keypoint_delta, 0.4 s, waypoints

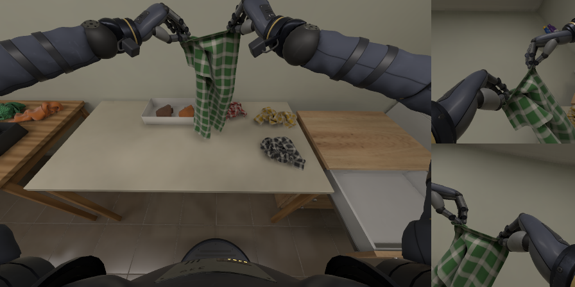R 49 106 533, -49 49 72, -25 -87 42, 0, tips 12 45 124, 22 50 126, 3 51 127, -13 47 121, -28 49 109. L -101 130 539, 59 58 56, -42 82 -40, 0, tips 22 -49 121, 23 -61 127, 5 -45 120, -13 -49 122, -28 -52 110. Base. Head 0 50. Camera 1473, 0 77 64, 100 0 0

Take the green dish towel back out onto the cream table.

R502493500504503502503503502t508539477i497477488m502485492r500501500l500500500 L495501501501500499501500499t499473483i496526488m500500500r500500500l500499500 B500500500
